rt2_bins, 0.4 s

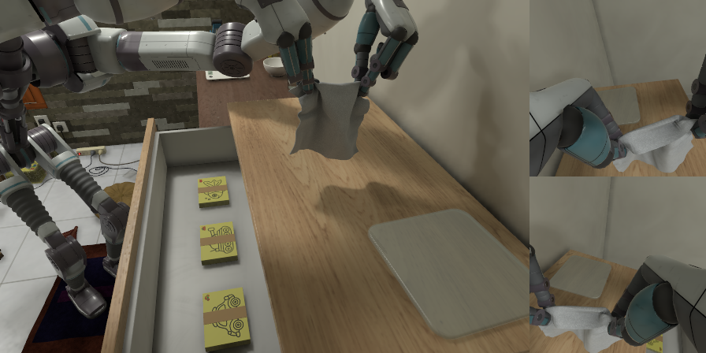R 888 166 1169, 23 27 -93, 71 -70 -3, 0, tips 21 47 154, 25 64 155, 9 56 79. L 961 267 1148, -13 -31 -94, -90 43 -1, 0, tips 20 -49 153, 25 -65 155, 9 -56 79. Camera 1126 -306 1377, -44 65 -62, 83 56 1

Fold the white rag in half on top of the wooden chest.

0 127 128 116 127 130 140 254 128 128 128 128 128 128 128 128 128 136 125 130 152 124 82 254 128 128 128 128 128 128 128 128 128
